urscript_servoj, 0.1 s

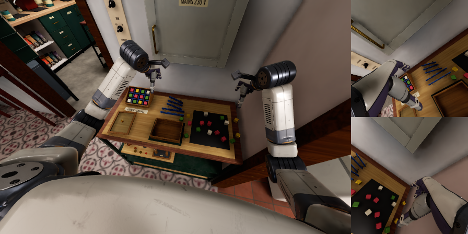R joints 39 21 -18 109 21 -103 23, 590 -205 334, 0 0 -100, 100 0 0, 72, tips 15 -12 123, 16 105 124, 6 44 79, -10 39 71, -21 38 66. L joints 46 33 -29 109 33 -99 34, 590 214 348, 0 0 -100, -100 0 0, 96, tips 15 12 123, 23 -106 124, 6 -106 125, -10 -40 67, -21 -39 60. Torso joints 886. Base. Camera 121 14 747, 57 11 -81, 20 -98 0
servoj([0.6795, 0.3581, -0.3128, 1.9014, 0.3612, -1.8055, 0.4091]) # right
rq_move(65) # right
set_thumb([0.015, -0.012, 0.123]) # right
set_index([0.016, 0.105, 0.124]) # right
set_middle([0.006, 0.044, 0.079]) # right
set_ring([-0.010, 0.039, 0.071]) # right
set_little([-0.021, 0.038, 0.066]) # right
servoj([0.7974, 0.5689, -0.5007, 1.9026, 0.5778, -1.7267, 0.6005]) # left
rq_move(0) # left
set_thumb([0.015, 0.012, 0.123]) # left
set_index([0.023, -0.106, 0.124]) # left
set_middle([0.006, -0.106, 0.125]) # left
set_ring([-0.010, -0.040, 0.067]) # left
set_little([-0.021, -0.039, 0.060]) # left
set_torso([0.886])
set_base([0.000, 0.000, 0.0000])

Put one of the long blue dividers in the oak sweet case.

rq_move(67) # right
set_index([0.016, 0.104, 0.124]) # right
set_middle([0.006, 0.043, 0.075]) # right
set_ring([-0.010, 0.040, 0.066]) # right
set_little([-0.021, 0.039, 0.060]) # right
set_index([0.024, -0.105, 0.124]) # left
set_middle([0.006, -0.105, 0.125]) # left
